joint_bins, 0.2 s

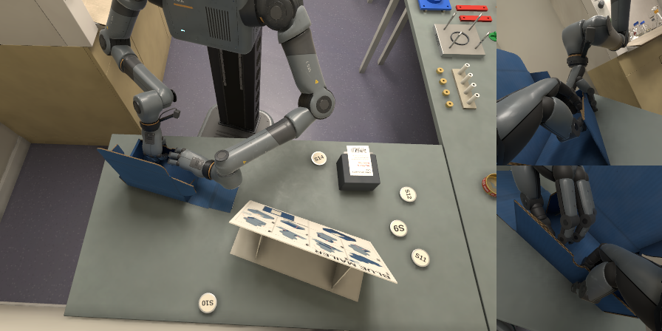R joints 7 38 -49 123 9 -79 51, 424 -101 18, -18 -2 -98, 97 14 -19, 0, tips 17 38 123, 24 52 123, 6 51 123, -13 49 121. L joints 24 41 -42 97 118 -55 -70, 439 -10 54, -18 -59 -79, -6 81 -59, 14, tips 17 -38 119, 25 -65 123, 6 -71 123, -15 -73 121. Torso joints 652. Base. Camera 813 361 1020, -39 -13 -91, -30 95 -1

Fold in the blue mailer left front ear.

128 128 128 128 128 128 128 1 128 128 128 128 128 128 128 128 128 128 128 128 115 144 141 151 125 143 121 101 127 149 132 129 113 130 128 116 130 127 119 128 128 128 128 128
